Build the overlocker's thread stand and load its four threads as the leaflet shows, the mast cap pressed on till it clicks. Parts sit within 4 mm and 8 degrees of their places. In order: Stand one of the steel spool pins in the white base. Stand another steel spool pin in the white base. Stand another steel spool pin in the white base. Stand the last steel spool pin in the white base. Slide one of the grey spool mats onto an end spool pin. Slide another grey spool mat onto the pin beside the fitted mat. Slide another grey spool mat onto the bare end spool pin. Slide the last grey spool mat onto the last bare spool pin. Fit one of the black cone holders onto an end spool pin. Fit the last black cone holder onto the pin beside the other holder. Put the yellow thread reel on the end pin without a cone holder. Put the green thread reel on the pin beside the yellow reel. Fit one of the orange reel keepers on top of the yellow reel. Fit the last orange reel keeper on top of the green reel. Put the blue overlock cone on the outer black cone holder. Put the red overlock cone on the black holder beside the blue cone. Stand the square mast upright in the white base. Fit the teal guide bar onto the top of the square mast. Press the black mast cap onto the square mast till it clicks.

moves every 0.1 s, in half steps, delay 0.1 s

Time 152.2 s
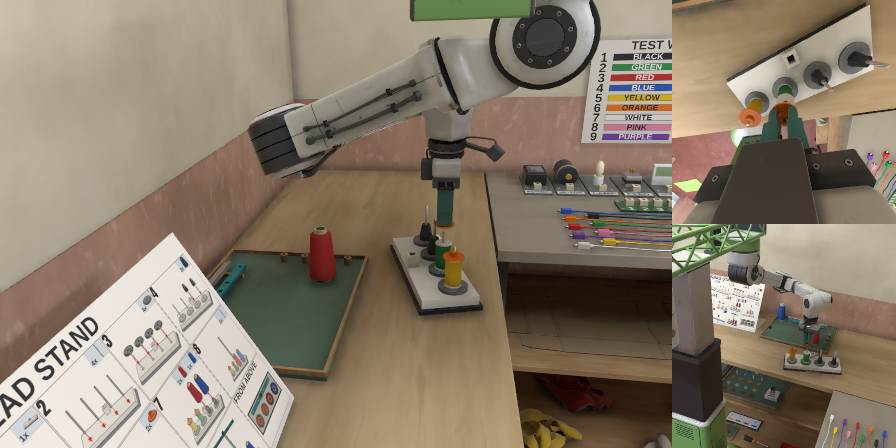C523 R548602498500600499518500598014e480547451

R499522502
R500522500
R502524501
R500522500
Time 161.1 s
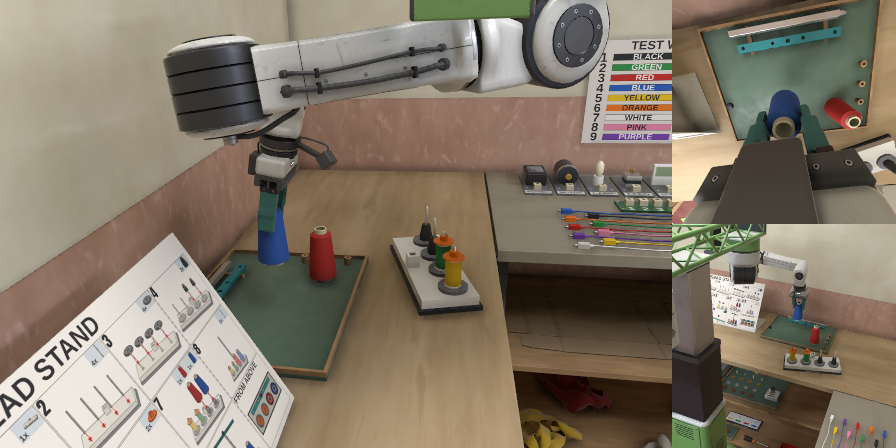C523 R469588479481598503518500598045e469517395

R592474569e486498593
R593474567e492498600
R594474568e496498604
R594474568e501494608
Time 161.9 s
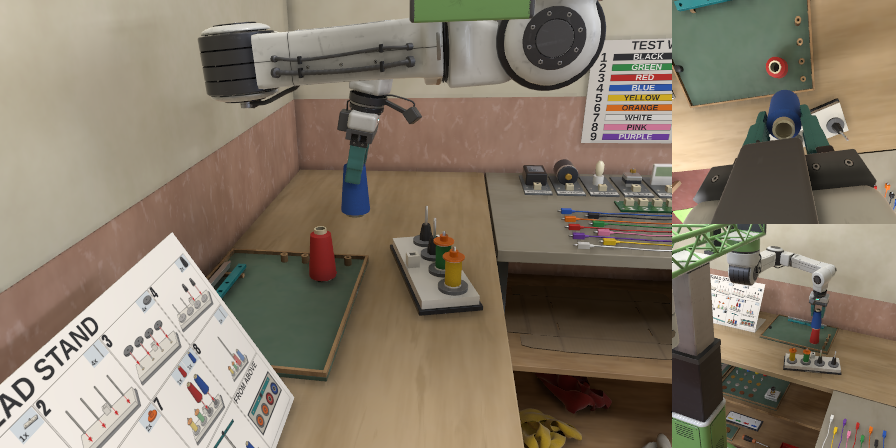C523 R510577509481598503518500598045e469515444

R593476567e541492611
R593480567e549498608
R591486566e554498602
R588496562e557500592
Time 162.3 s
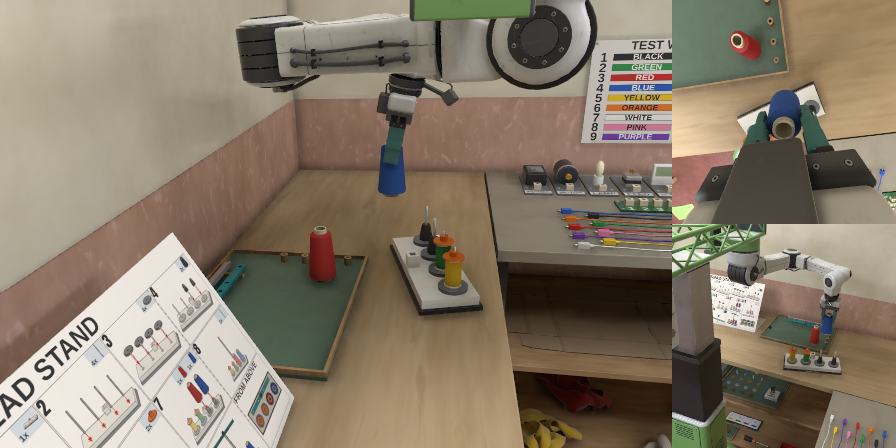C523 R527573521481598503518501598045e476514461

R578508556e554506578
R565520545e550514563
R545530532e534518540
R527532519
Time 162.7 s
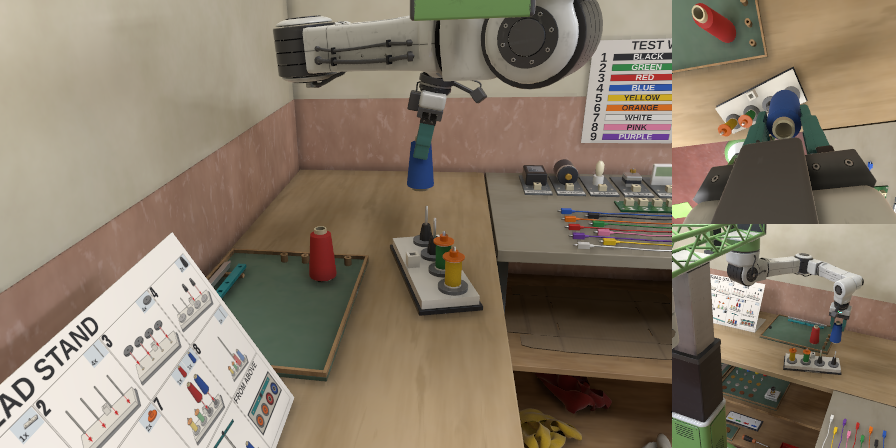C523 R543577533481598503518501598045e489517480

R512528508
R505520503
hold
hold
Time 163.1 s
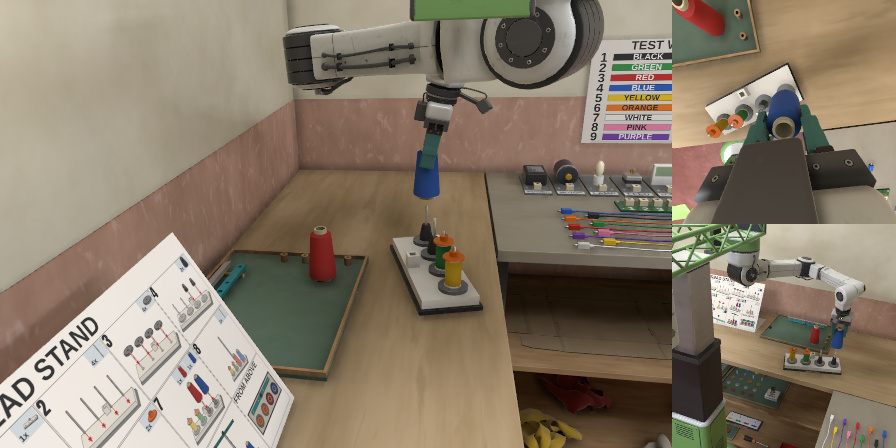C523 R545582534481598503518500598045e491519481

R500498500
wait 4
R500510500
R501520498
R501530498
R500538500
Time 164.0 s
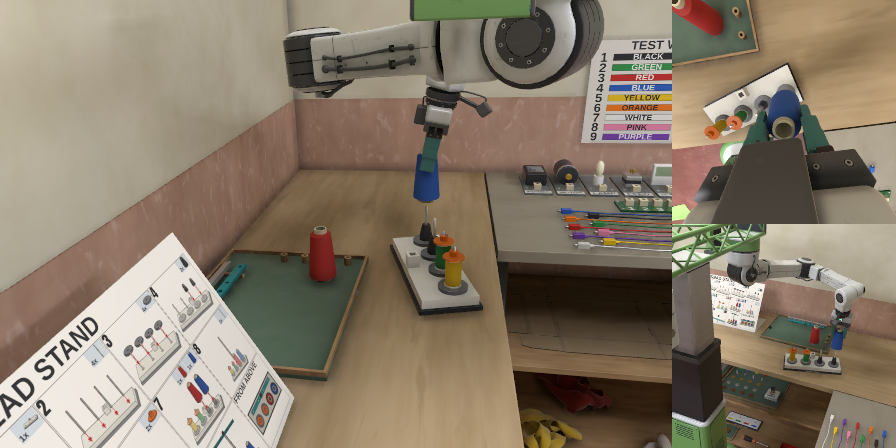C523 R545584534481598503518500598045e491522481

R500548500e504522500
R501554498e506522501
R503552499
R500548500
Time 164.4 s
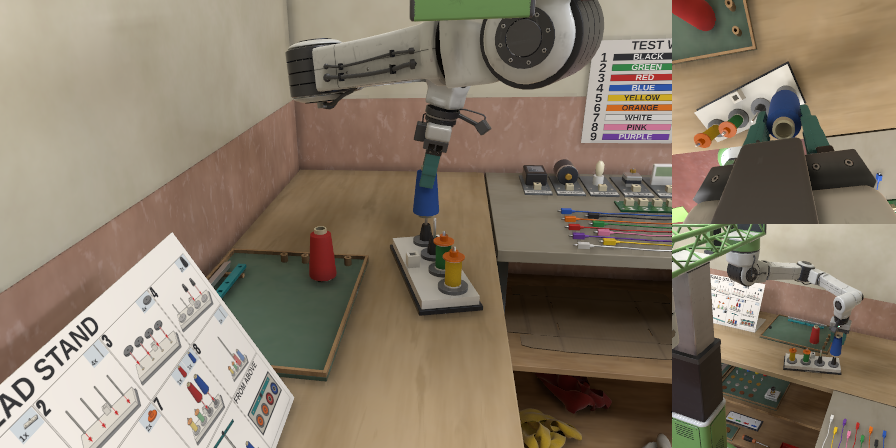C523 R545595534481598503518500598045e492527481

R500544500
R501542498
R500532500
R500520500
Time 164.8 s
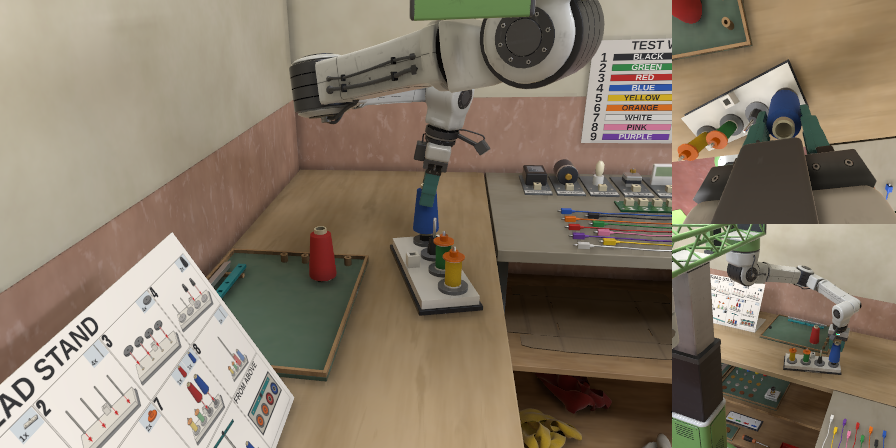C523 R545604534481598503518500598045e493532480

hold
hold
hold
hold
R500500500500500500515
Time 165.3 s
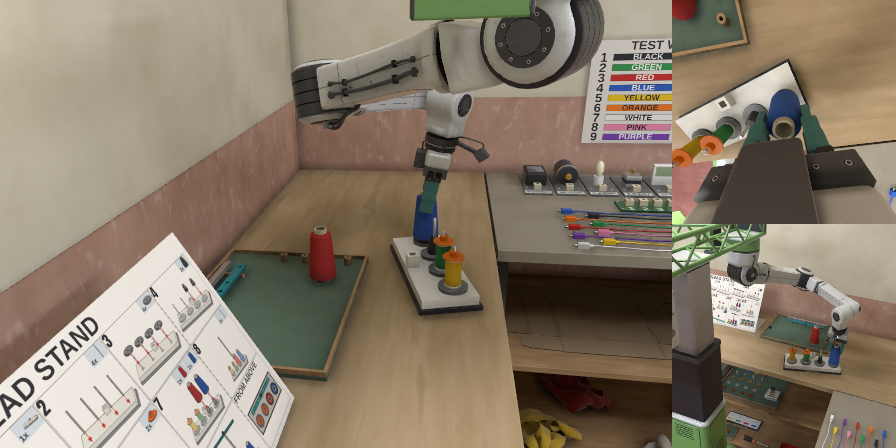C523 R545606534481598503518500598045e493533480

hold
hold
hold
hold
hold
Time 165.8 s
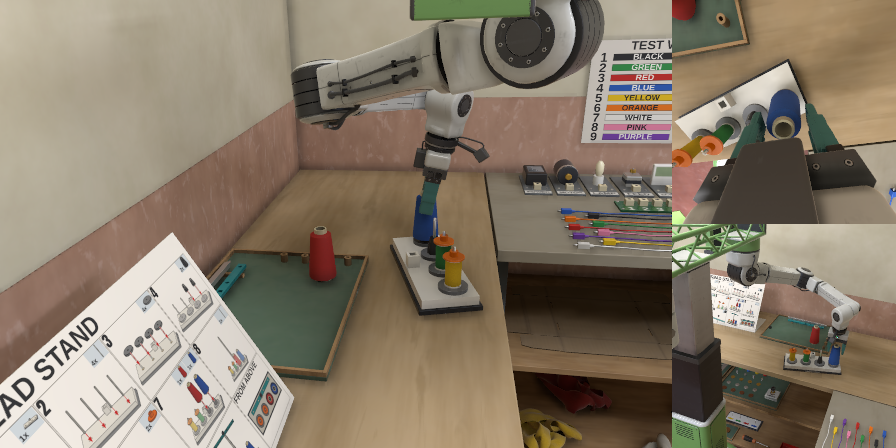C523 R545606534481598503518500598060e493533480

R502498501
R502486501
R500470500e495480502
R494446495500500496500e486468496
R486426492499500493500e473460483
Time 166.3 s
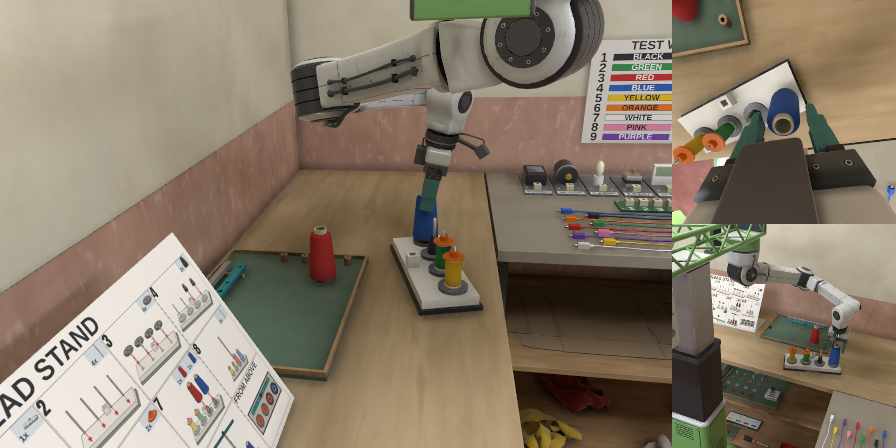C523 R545602534481598503518500598060e492529480

R464416481497500492500
R444422472498500490500
R423446462498500490500
R408472456498500490500e442488412
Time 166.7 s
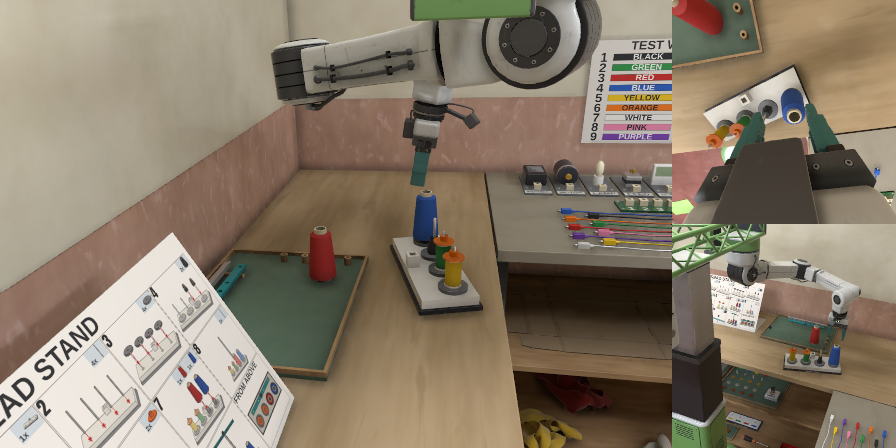C523 R536586529488599502518500598060e481523469

R403496453499498493500e445492404
R403510453498498495500
R403520453498500495500
R403524453498500495500
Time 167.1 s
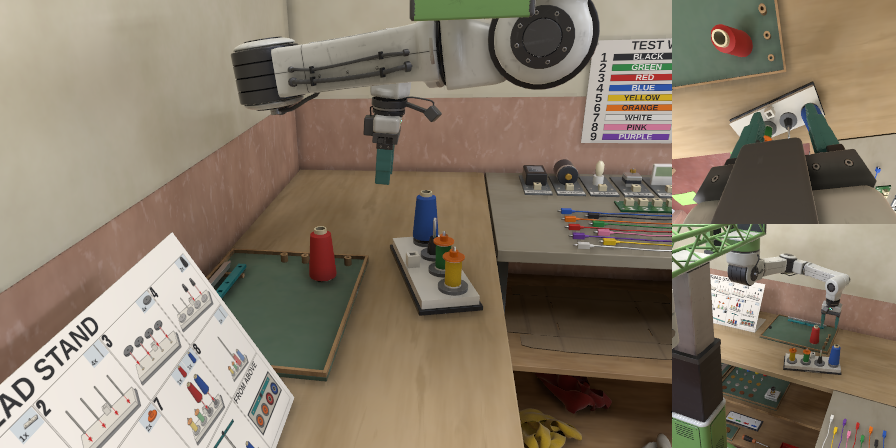C523 R516585520493600501518500598060e472523449

R406526455500500496500
R414528458500500496500e484508424
R425530466498500495500
R438528472
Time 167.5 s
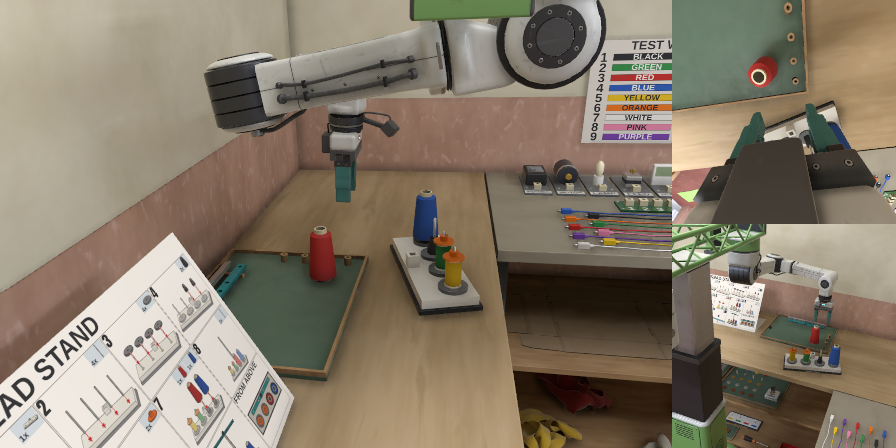C523 R497591511497600501518500598060e468526433

R455530477499500497500
R466526482499500497500
R480522491499500497500
R493516497
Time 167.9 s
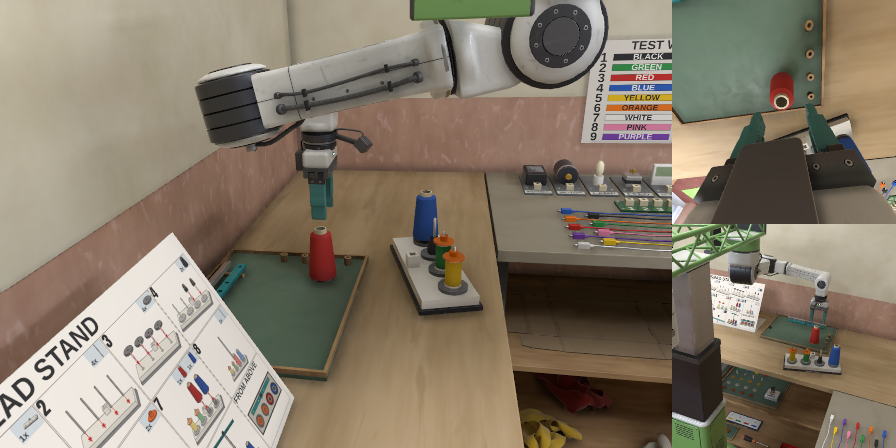C523 R488597506500600500518500598060e468529427

R498508499
hold
hold
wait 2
R500508500
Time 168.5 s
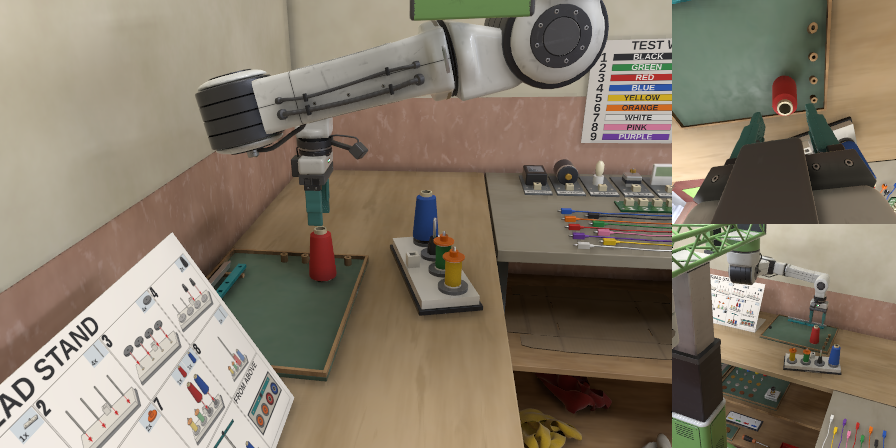C523 R487599506500600500518500598060e468530427

R501520503
R501538503
R502552501e506524505
R501554498e505522503
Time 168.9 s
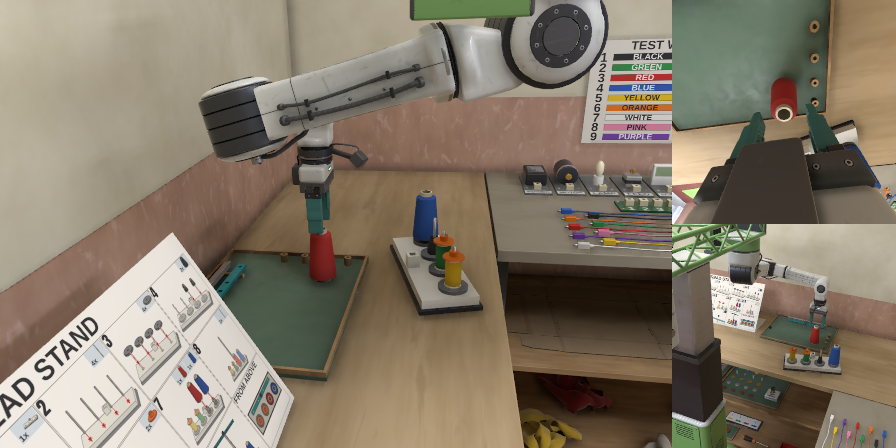C523 R487606506500600500518500598060e469533427

R500544500
R500530500
R500520500
hold
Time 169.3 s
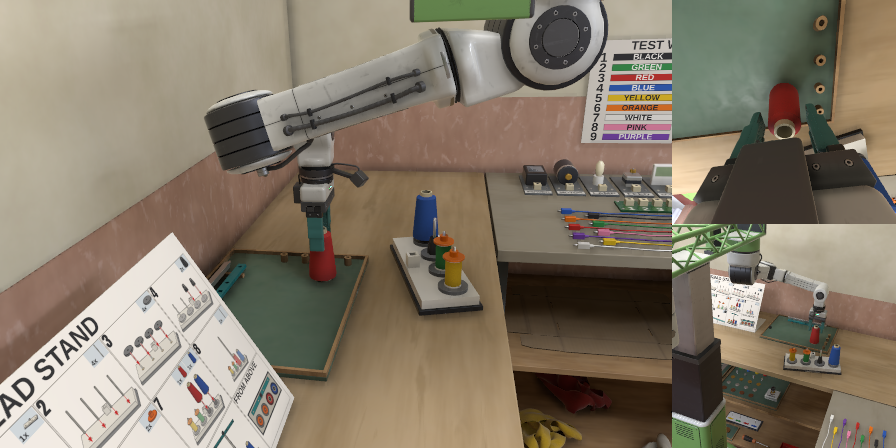C523 R487613506500600500518500598060e470537428

R502502501
hold
hold
R500500500500500500460
R500500500500500500460
R500500500500500500460
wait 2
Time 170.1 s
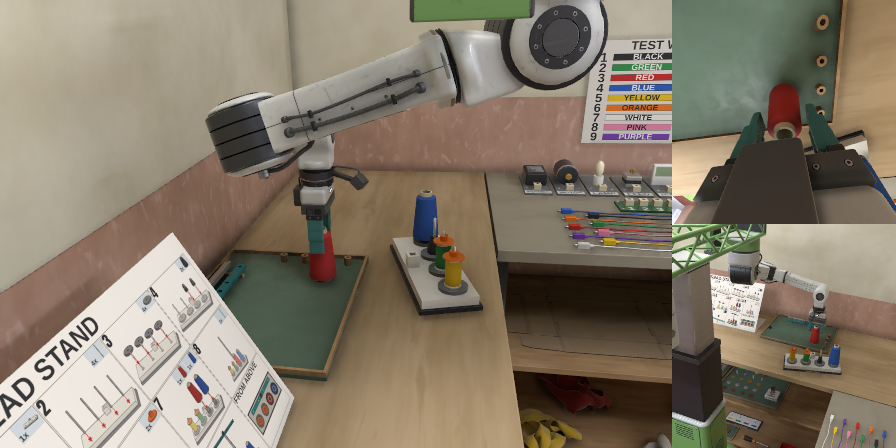C523 R487614506500600500518500598057e470537428

R500498500500500500460
R500498500500500500460
R500498500500500500490
R503492499500500500490
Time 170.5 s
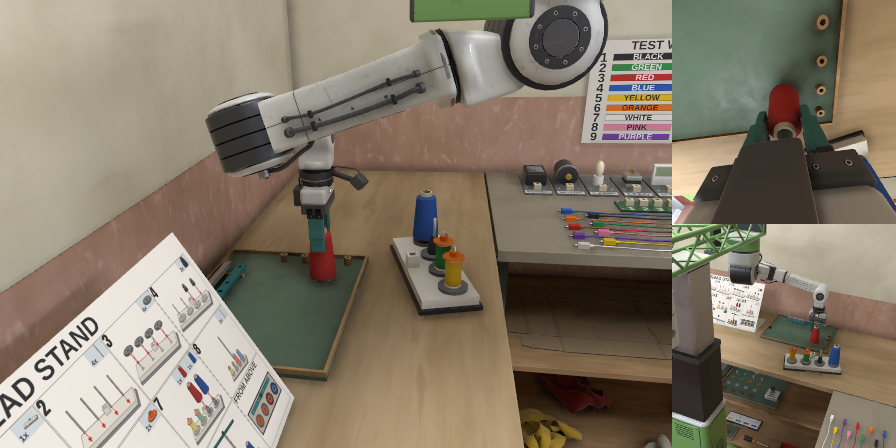C523 R487614506500600500518500598045e470537428

R504480500500500500490
R516464503
R539448507
R563438511e496472527
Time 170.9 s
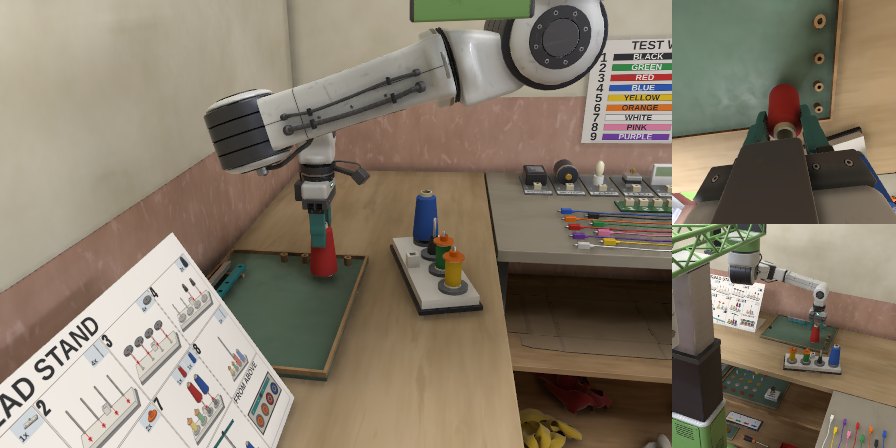C523 R490609507500600500518500598045e469535429

R582436513e498470539
R593440514e502476547
R596444516e506482553
R596446516e511482562
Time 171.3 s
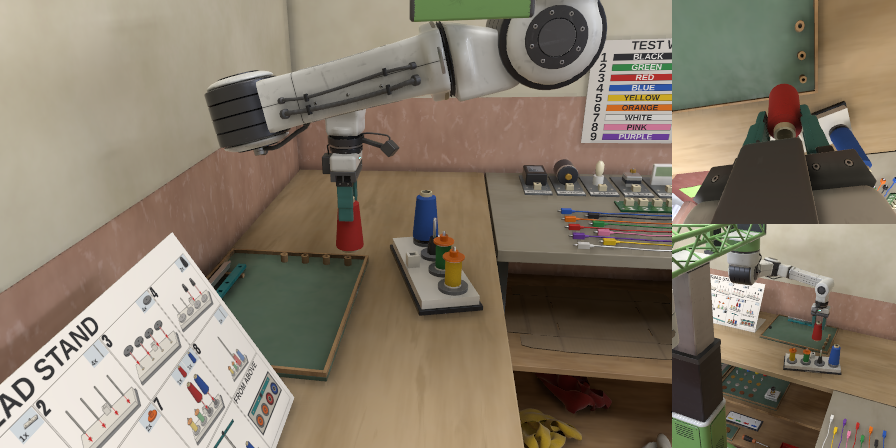C523 R507596510500600500518500598045e470530438

R598448516e515482568
R596450516e518484570
R594454515e524486573
R588462514e526488569
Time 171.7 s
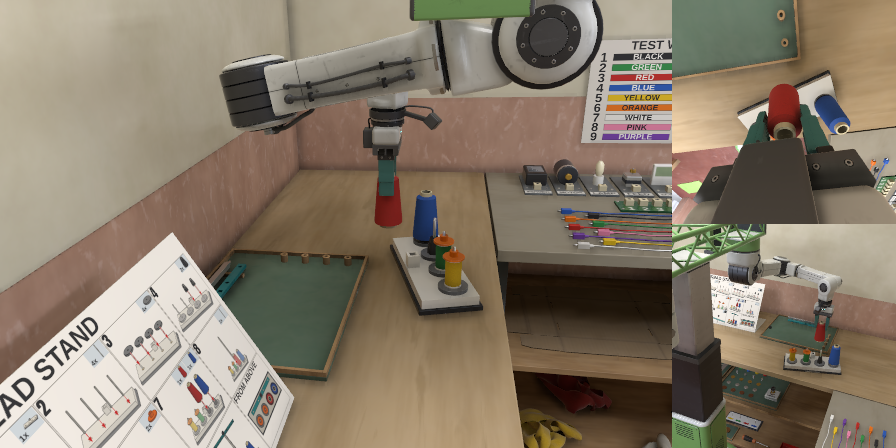C523 R527585513500600500518500598045e474526453

R577470514e528492564
R566480510e526492554
R551492508
R537502506
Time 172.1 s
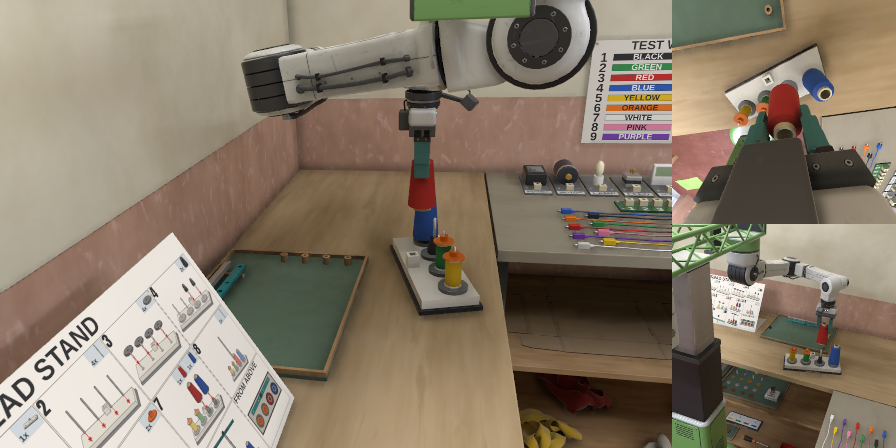C523 R542580515500600500518501598045e479524465

R520508505
R508508502
hold
hold
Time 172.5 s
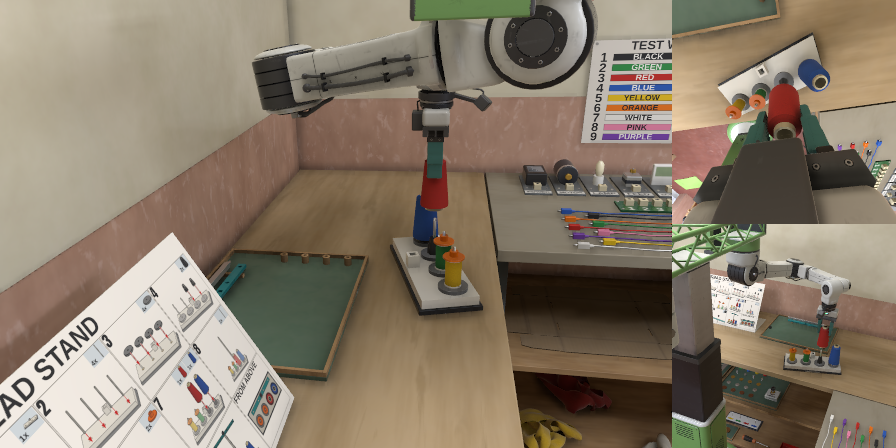C523 R546581516500600500518500598045e480526467

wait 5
R501510498
R501520498
R503530499
R503536499
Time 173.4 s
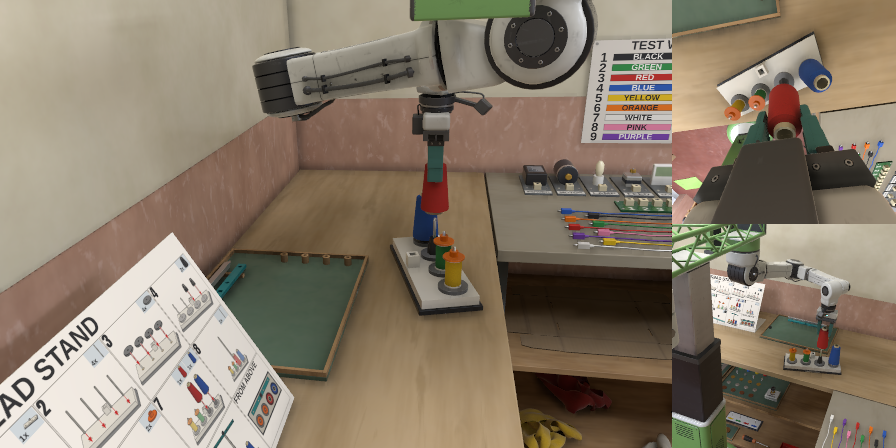C523 R546584516500600500518500598045e481528466

R501548498
R500554500e502526492
R500554500e504524495
R500548500e504524495
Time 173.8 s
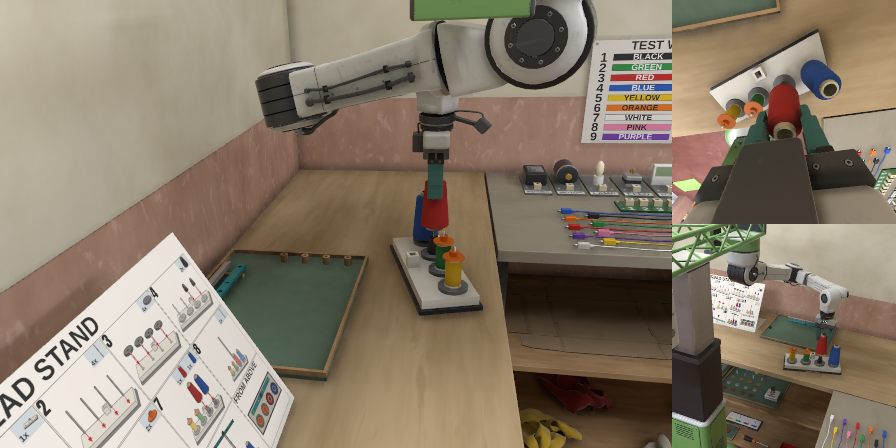C523 R546595516500600500518501598045e482534465

R501544498e504522495
R500540500
R500532500
R500520500
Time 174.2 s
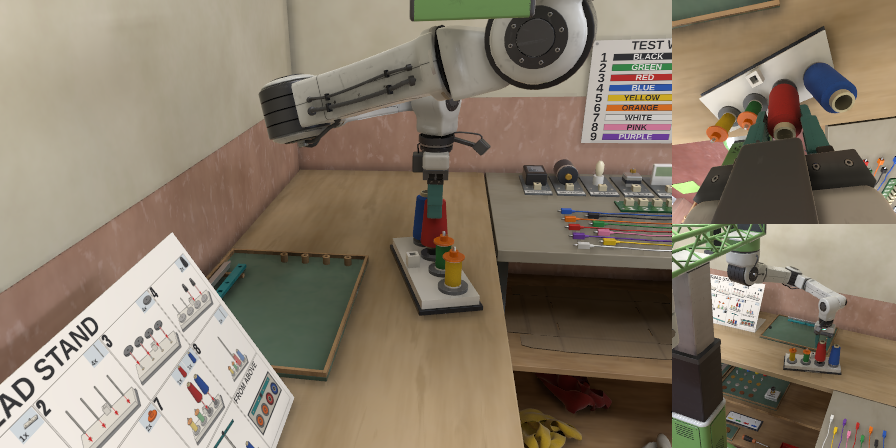C523 R546603516500600500518500598045e482537464

R500508500
hold
hold
hold
R502500501500500500515
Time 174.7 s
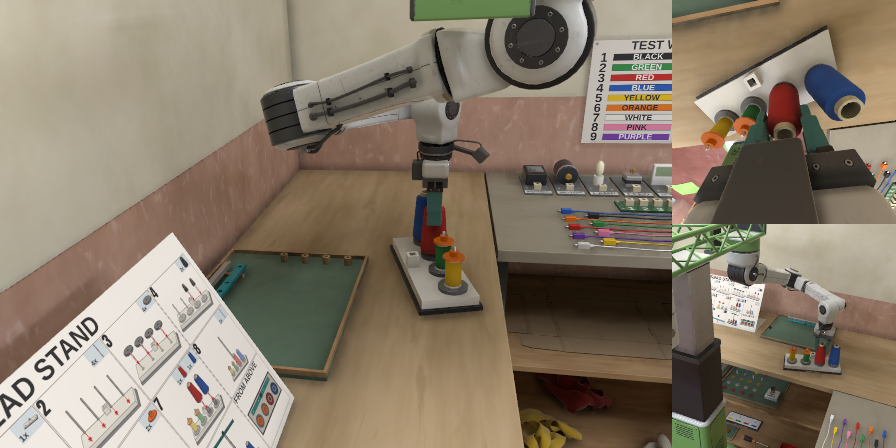C523 R546606516500600500518500598045e483539464

hold
hold
hold
hold
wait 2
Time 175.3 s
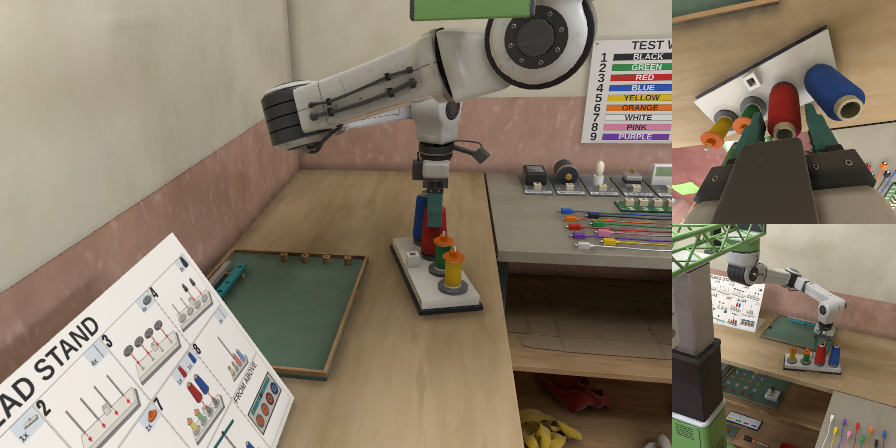C523 R546606516500600500518500598060e483539464

hold
R501492498
R501478498500502500500
R496458498496508500500
R493434497489518499500
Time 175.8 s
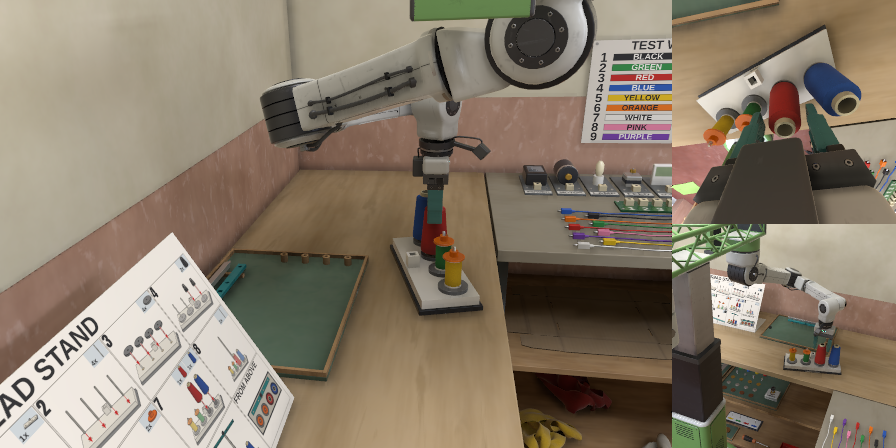C523 R546602516500600499520501598060e482537465

R485420493486528498500e492444514
R476418489481532498500
R462430487481532498500
R451444486481534498500
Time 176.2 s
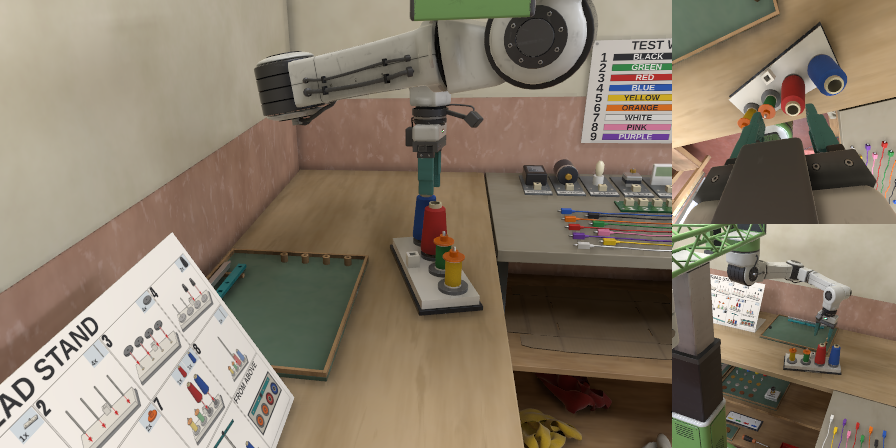C523 R541586514500599487541512591060e480526466

R438462482481534498500
R426478479480534500500e483466479
R413494478480534500500e480450476
R403510475481534498500e479458468
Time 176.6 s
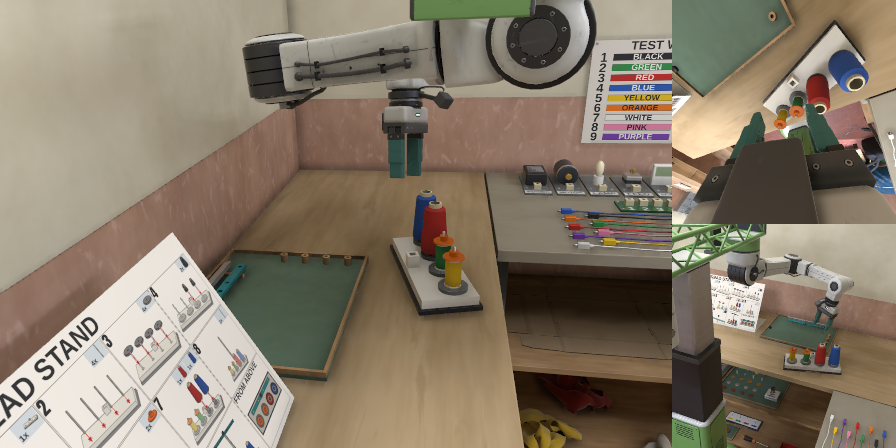C523 R526580510496596474562523575060e476518461

R395522474481532498500e481480465
R394532473483530499500e486496469
R394538476483530499500e488502473
R393540475483530499500e489500475
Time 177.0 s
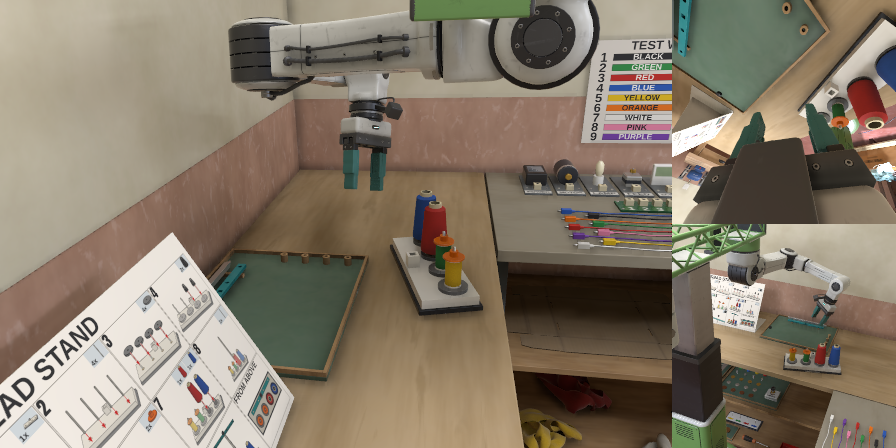C523 R504587505491593463577530556060e473516454

R393542475483530499500
R393540475485530500500
R394538476485530500500
R394540478485530500500e499502497
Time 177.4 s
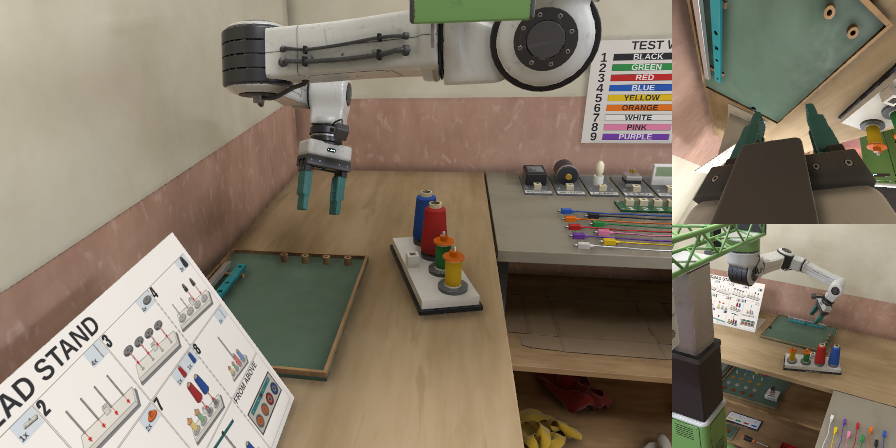C523 R482595499483588455587534535060e471517450

R394542478485530500500e500500500
R394540478487528500500
R394542478487524500500
R395544478489522499500
